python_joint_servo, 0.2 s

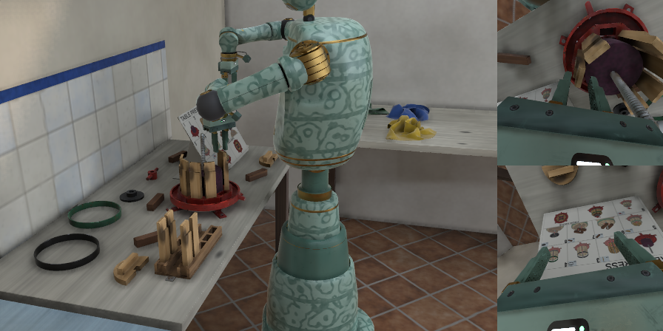R joints 119 85 -118 123 -123 105 -164, 339 -400 328, 0 0 -100, 20 98 0, 110. L joints 71 11 -93 102 102 -106 77, 343 -18 196, 0 -1 -100, 75 66 -1, 30. Torso joints 452. Base. Camera 115 1821 821, 6 -93 -35, -100 -6 -2
right.servo_j([2.072, 1.479, -2.068, 2.141, -2.141, 1.831, -2.865])
right.gripper.move(0.110)
left.servo_j([1.247, 0.188, -1.625, 1.780, 1.773, -1.846, 1.339])
left.gripper.move(0.030)
torso.move(0.452)
base.move(0.000, 0.000, 0.000)

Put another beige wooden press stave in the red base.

right.servo_j([2.072, 1.478, -2.067, 2.142, -2.141, 1.832, -2.863])
left.servo_j([1.309, 0.254, -1.608, 1.866, 1.851, -1.874, 1.322])
